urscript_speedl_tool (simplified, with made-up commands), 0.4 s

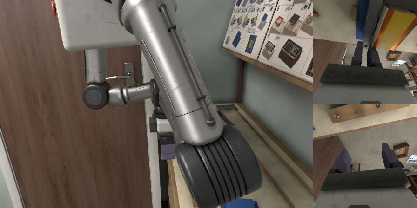R 13 363 616, 0 100 0, 2 0 -100, 77. L 66 417 877, -7 100 0, 2 0 -100, 15. Base. Camera 489, -2 34 94, 100 5 0

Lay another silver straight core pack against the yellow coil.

right: speedl(in_tool([0.000, 0.000, 0.000, 0.00, 0.00, 0.00]), a=5)
right: rq_move(46)
left: speedl(in_tool([0.000, 0.000, 0.001, 0.00, 0.00, 0.00]), a=5)
left: rq_move(174)
set_base([0.000, 0.000, 0.000])
